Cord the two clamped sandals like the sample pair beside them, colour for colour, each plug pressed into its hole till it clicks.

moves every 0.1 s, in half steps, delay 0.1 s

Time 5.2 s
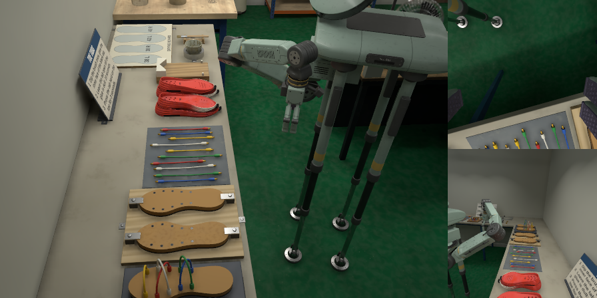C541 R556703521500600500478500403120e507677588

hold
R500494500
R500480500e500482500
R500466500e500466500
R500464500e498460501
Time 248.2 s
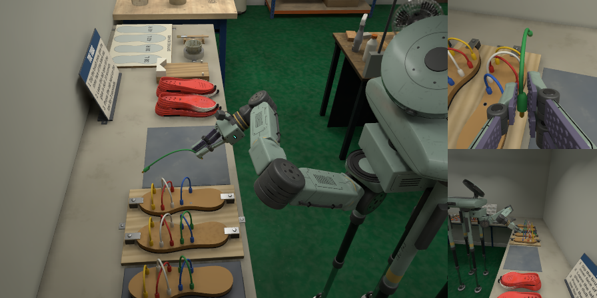C541 R480713485419550469464499593010e534675412

R490542413497490511500e526524443
R498560432497494505500
R501574446499496502500
R503576458
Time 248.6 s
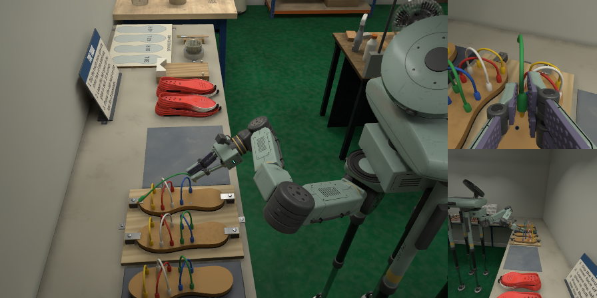C541 R478723467418542462457498590010e538681401

R497564474
R491550490
R483530507
R478516519
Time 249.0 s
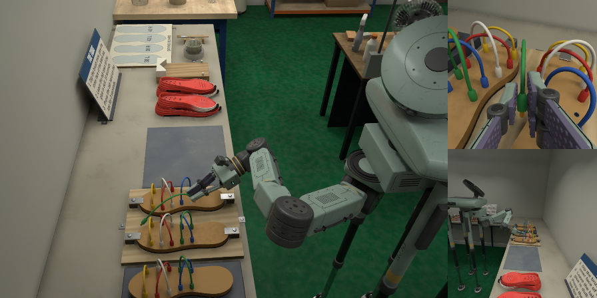C541 R477736463418542462457498590010e537687400

R481508520
R487506514
hold
hold
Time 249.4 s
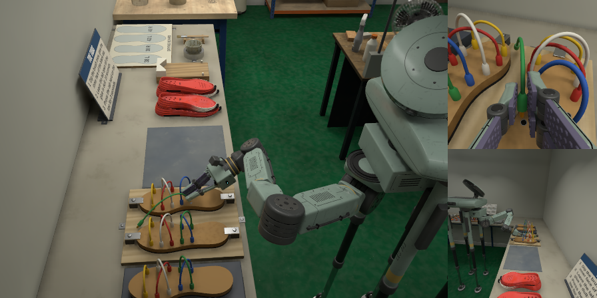C541 R474738466418542462457498590010e534688403

hold
hold
hold
hold
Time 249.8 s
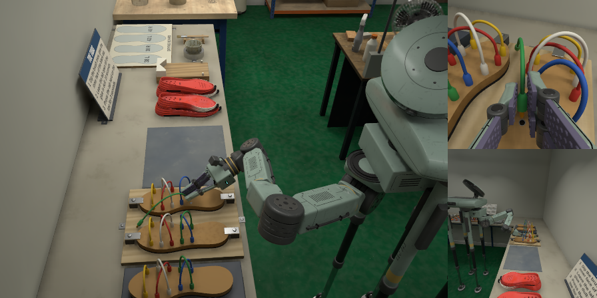C541 R474738466418542462457498590010e534688403

hold
hold
hold
hold
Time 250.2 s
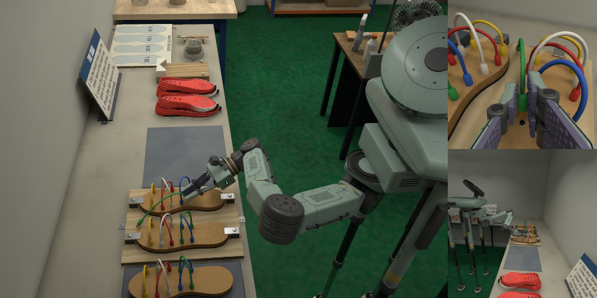C541 R474738466418542462457498590010e534688403

hold
hold
hold
hold
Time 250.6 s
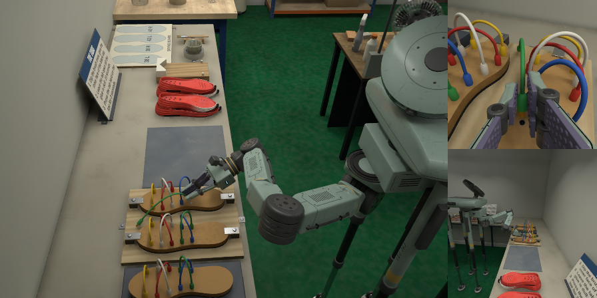C541 R474738466418542462457498590010e534688403

R501506502
R503510503
R503512503
R501510502
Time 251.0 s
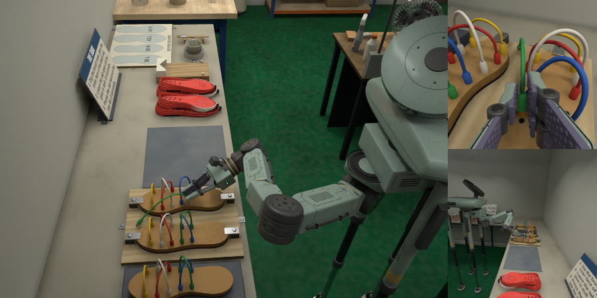C541 R474739467418542462457498590010e533689404

R502508499
R504508499
R507506502
R512504505
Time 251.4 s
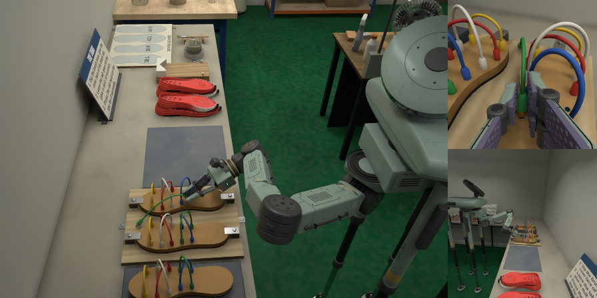C541 R474741467417541462457497590010e532689404

R517504508
R517506508
hold
R502504499
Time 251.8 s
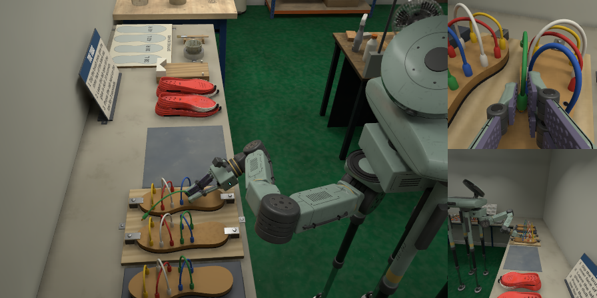C541 R476741468417541462457497590010e532689405

R500504500
hold
hold
hold
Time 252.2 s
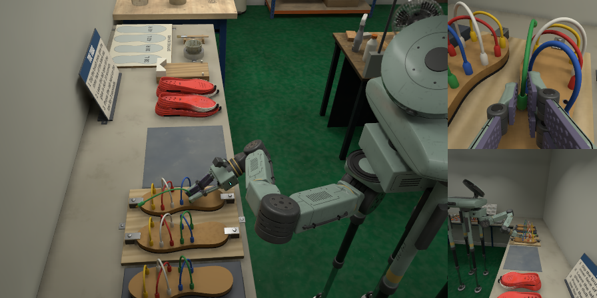C541 R476741468418542462457498590010e532690405

hold
hold
hold
hold
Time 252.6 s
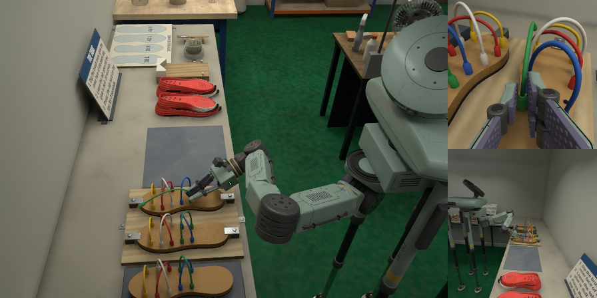C541 R476741468418542462457498590010e532690405

hold
hold
hold
R500508500
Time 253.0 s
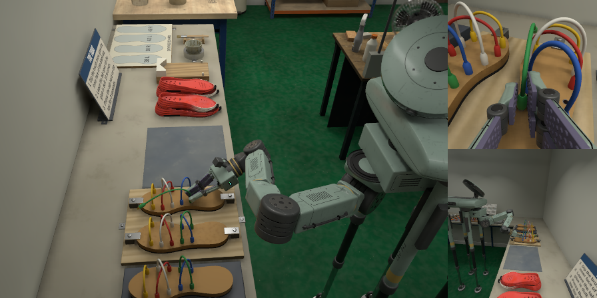C541 R476741468418542462457498590010e532690405

R500512500
R500514500
R499518498
R499520498
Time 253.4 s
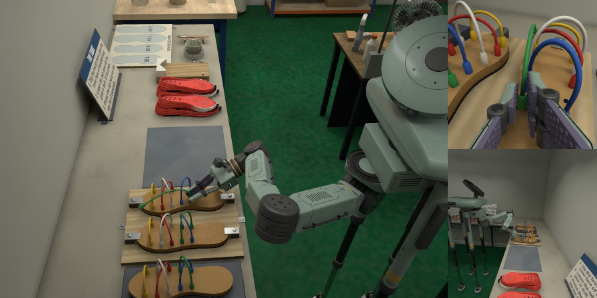C541 R477742468417541462457497590010e531690405

R499520498
hold
hold
R500510500
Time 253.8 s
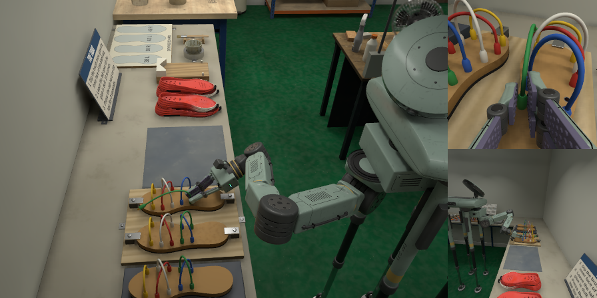C541 R477743468417540462457497590010e531691405

R500504500
R500500500
R500498500
hold
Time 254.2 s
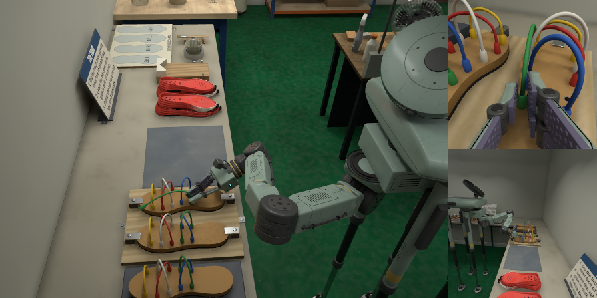C541 R476743468418542462457498590010e531690405

hold
hold
hold
hold
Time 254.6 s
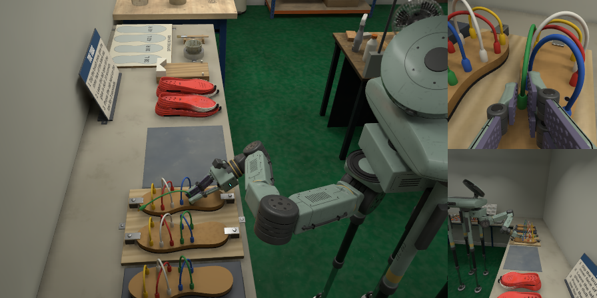C541 R476743468418542462457498590010e531690405

hold
hold
hold
hold
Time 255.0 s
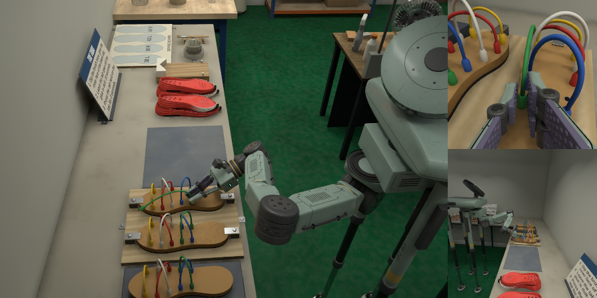C541 R476743468418542462457498590010e531690405

R500498500500500500510
hold
hold
hold
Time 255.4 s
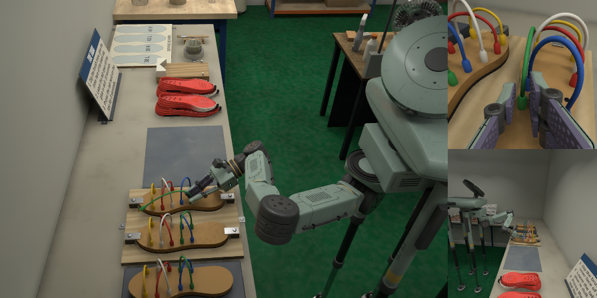C541 R476742468418542462457498590021e532690405

R504498501499500498500
R512490507502500493500e504488499
R522478513507500488500
R534466519511500480500
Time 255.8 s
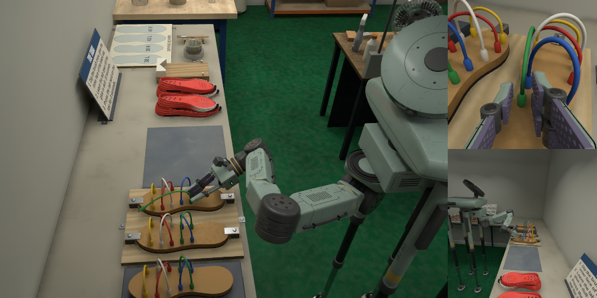C541 R479740469420547463457498590020e532689404

R536456519519494478500
R521452509533480483500e516480489
R502454499547466491500e517482487
R486454494562450497500e517488485
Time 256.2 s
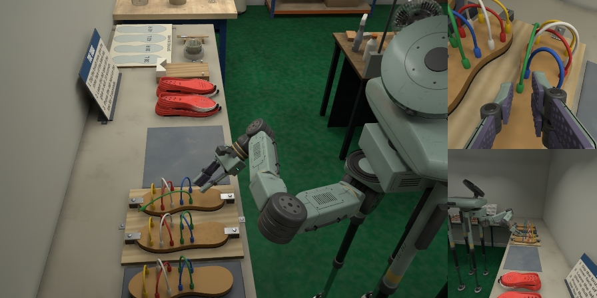C541 R484730472431565467444482581020e535686402

R476460488566438500505e511494489
R476466490565432501500e501506496
R479472493563428501500e502494501
R481478497560426500500e502492501
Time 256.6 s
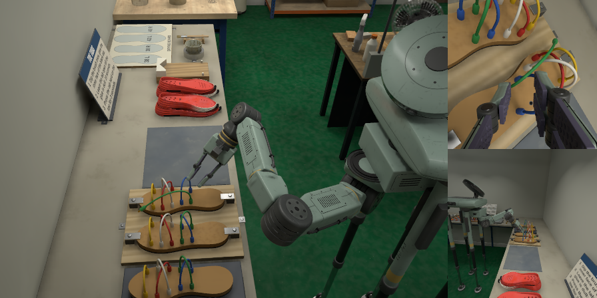C541 R479722470447580472416454529025e537685401

R471480494558424498500e495504504
R453484486551420498500e483516513
R435490477544416494500e475516523
R421494470539414491500e470514533
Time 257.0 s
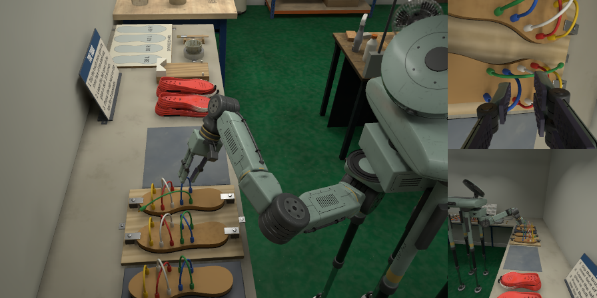C541 R469719467464591478419458458025e534687403

R414494468535414492500e470510540
R412494468535414492500e467510546
R412498468535412490500e467510553
R422508472531416491500e466510555
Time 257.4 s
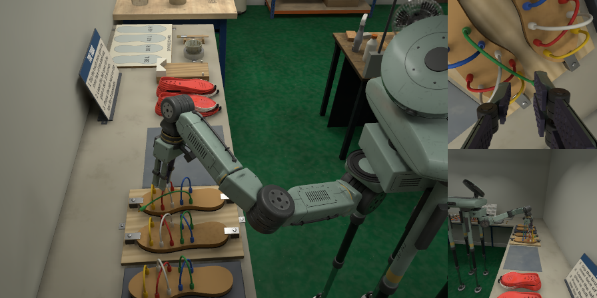C541 R451717460484598487462482409025e526689414

R438522480526420491500e472518547
R461548488520426490500e479528529
R481562497512440490500e485530514
R492554502506458492500e491518507
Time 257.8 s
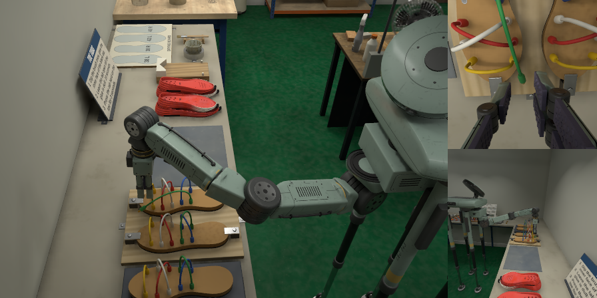C541 R441726457497600498515499401025e521694422

R499536502503474495500e501504498
R500516500502488499500
hold
hold
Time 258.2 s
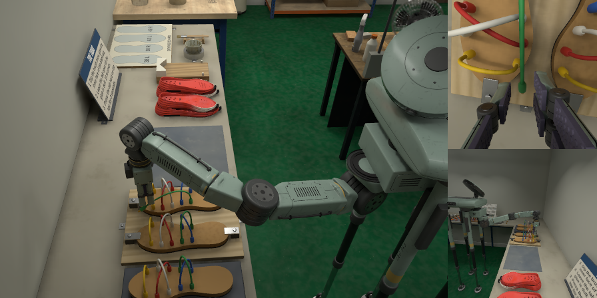C541 R441731457499600500528500404025e521695421

hold
R500522500500500500500
R500542500500498500500
R498546501
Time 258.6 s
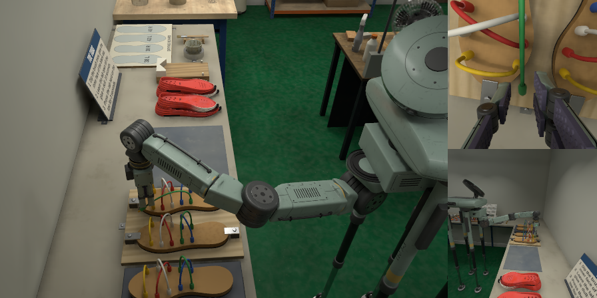C541 R441736457499600500528500404026e521698420

R498534501
R500520500
hold
hold
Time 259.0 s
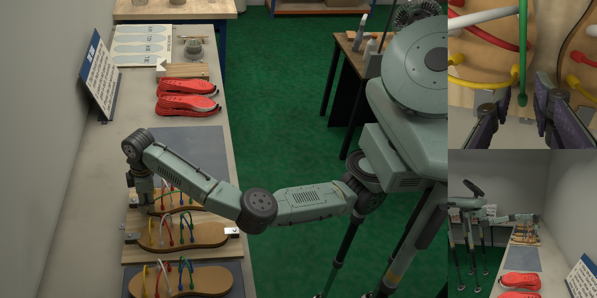C541 R441741457499600500528500404025e521701419

R500500500500500500474
hold
hold
hold
hold
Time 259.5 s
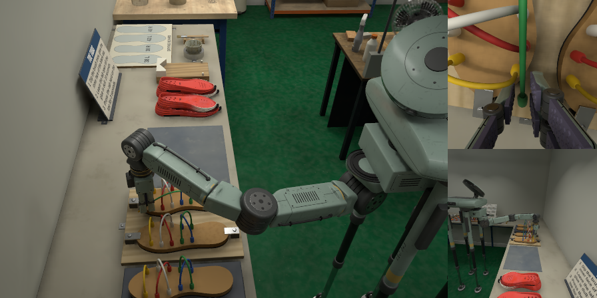C541 R441741457499600500528500404011e521701419

hold
hold
hold
hold
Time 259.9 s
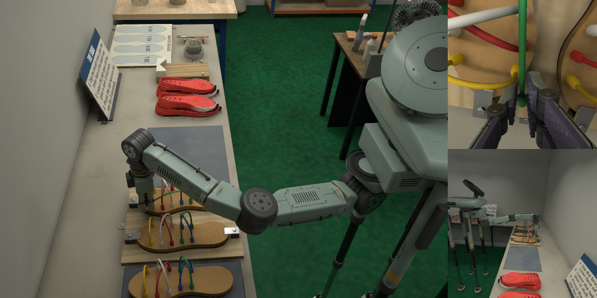C541 R441741457499600500528500404010e521701419

hold
R504488486498502501500
R510474470498506501500
R517454458496514501500e518470474
R525442462492518502500e524462473
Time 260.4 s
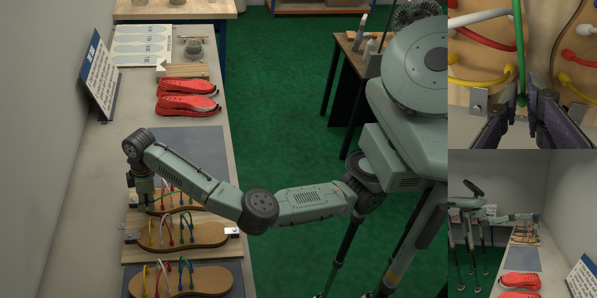C541 R443737453499600499525499403010e523697415

R534434495490522501500e518460489
R541434534488526501500
R539438564485534500500
R534446578481542499500
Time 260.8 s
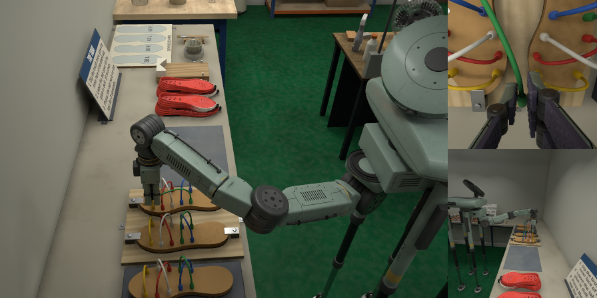C541 R450723454496600491507491401010e525689415

R526460586475554499500e488462560
R522476587468566497500e489466565
R527486582462576492500e489472565
R533496572459578488500e491478558
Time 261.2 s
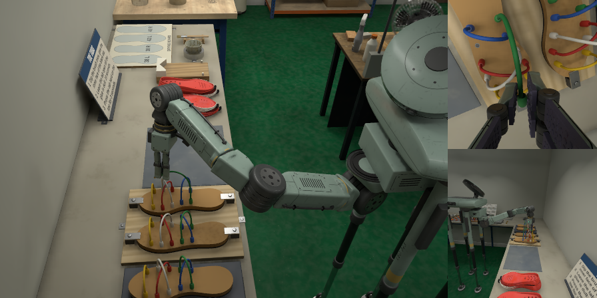C541 R456715473490596474464472411010e523682429

R533506553456578483500e497478549
R531516535455574479500e501478539
R522528519453572474500e503480532
R515536508452568468500e501486533
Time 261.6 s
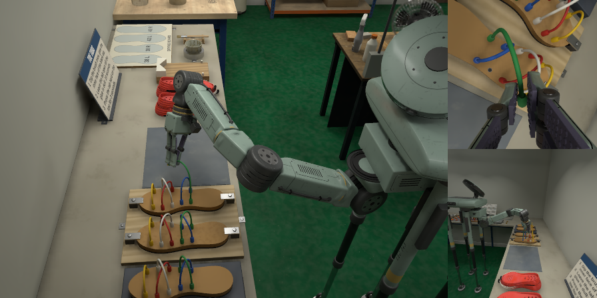C541 R463717483480585451419457459010e522677438

R510536507449566465500e499488540
R507532510447564461500e500490544
R507530509452556462500e498492546
R506532507454548463500e501496539
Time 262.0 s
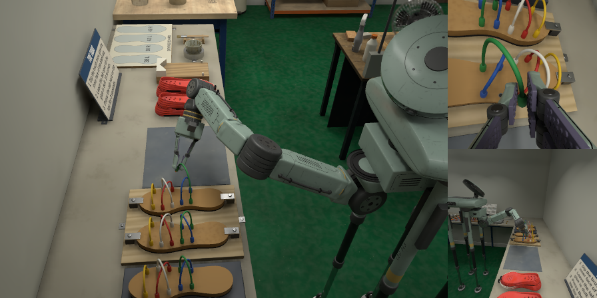C541 R465725485473569433404479517010e522675447

R508538500468532474500e496504522
R510544491484516486500e494512502
R507540481e494512487
R504532476
